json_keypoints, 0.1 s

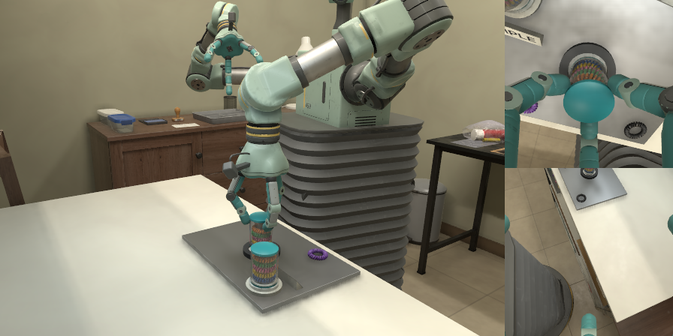R 359 -23 326, 15 75 -65, 81 -46 -35, 142, tips 0 -82 147, 71 41 147, -71 41 147. L 450 441 80, 0 0 -100, 88 -47 0, 39, tips 0 28 146, 24 -14 146, -24 -14 146. Camera 715 1102 388, -33 -90 -28, -94 35 1
{"right": {"points": [341.4, -112.6, 403.4, 293.3, 14.9, 354.5, 424.9, -60.4, 297.2], "thumb": [0.0, -81.8, 146.7], "index": [70.7, 40.8, 146.7], "middle": [-70.7, 40.8, 146.7]}, "left": {"points": [449.8, 441.0, 200.2, 476.3, 426.8, 80.3, 424.0, 454.7, 80.0], "thumb": [0.0, 27.7, 146.1], "index": [24.0, -13.7, 145.9], "middle": [-24.0, -13.5, 145.8]}}

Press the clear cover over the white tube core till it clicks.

{"right": {"points": [341.2, -112.7, 403.5, 293.1, 14.8, 354.6, 424.7, -60.5, 297.3]}, "left": {"points": [449.8, 441.4, 198.4, 469.7, 430.7, 78.5, 430.5, 451.6, 78.4], "thumb": [0.0, 12.6, 140.3], "index": [5.3, -3.0, 137.4], "middle": [-5.3, -2.3, 137.0]}}
